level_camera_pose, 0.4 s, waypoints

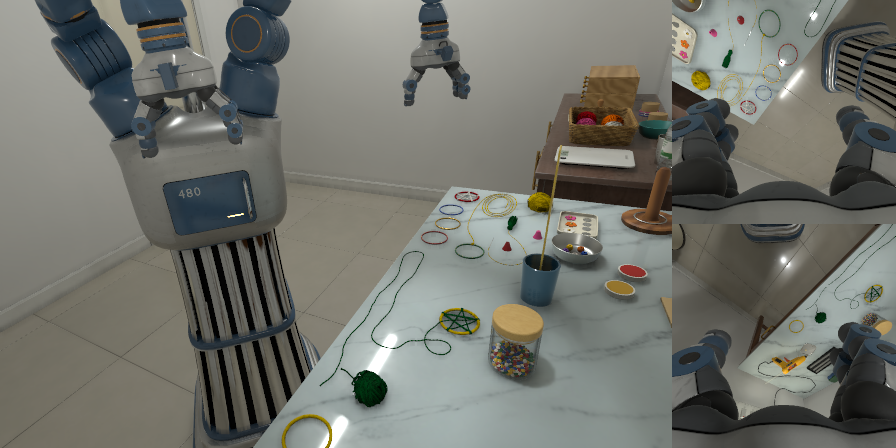R -221 140 592, 6 100 -2, 98 -5 18, 101, tips 0 -63 117, 15 61 118, -15 61 118. L 214 183 987, 4 100 0, -98 3 -17, 101, tips 0 63 117, 15 -60 118, -15 -61 118. Camera 555, -4 45 89, 100 8 0
R445535398506600498598495518101t500500500i500500500m500500500 L554546497504600500402503483101t500500500i500500500m500500500

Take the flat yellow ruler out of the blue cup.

R447539399519598489598481493071t500516499i500483499m500483499 L559545476514599496402514511069t500482499i500518499m500518499
